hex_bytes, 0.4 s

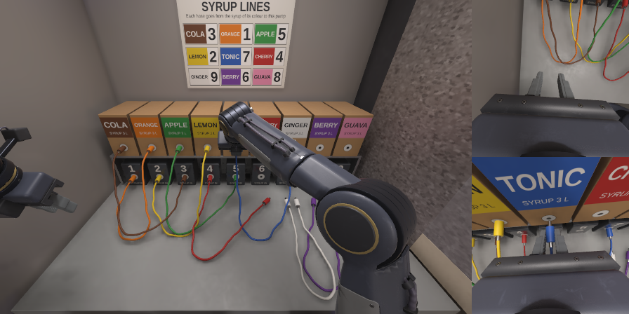R 1 318 567, 0 76 65, 100 0 0, 17. L -386 298 280, 0 90 43, 100 0 0, 30. Base. Head 0 31. Camera 515, 0 52 86, 100 0 0

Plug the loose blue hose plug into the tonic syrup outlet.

8658038537FD7E37FEFFF800800800800800800BA1800800800800800
